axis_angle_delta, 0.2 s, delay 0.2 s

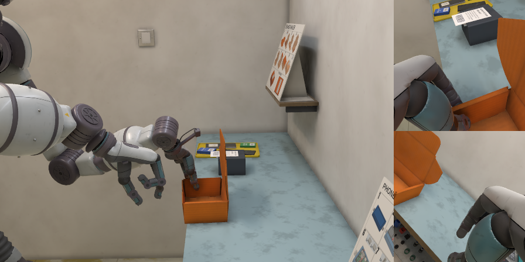R 527 -364 954, 17 1 -99, 97 16 17, 16, tips 22 33 153, 23 84 155, 9 54 93. L 706 67 808, 30 -17 -94, -12 -98 14, 1, tips 24 -42 153, 24 -71 155, 9 -56 79. Base. Camera 504 -1457 1388, 14 96 -24, 99 -15 -3

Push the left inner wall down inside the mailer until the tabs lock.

right gripper: 1.6; thumb: 0.0 0.0 0.0; index: 0.0 0.0 0.0; middle: 0.0 0.0 0.0
left position: 0.1 -0.1 -0.1; rotation: -1.00 0.09 0.02 6.2; gripper: 0.0; thumb: 0.2 -1.1 -0.3; index: 0.1 1.0 -0.3; middle: 0.0 0.0 0.0
base: 0.0 0.0 0.0
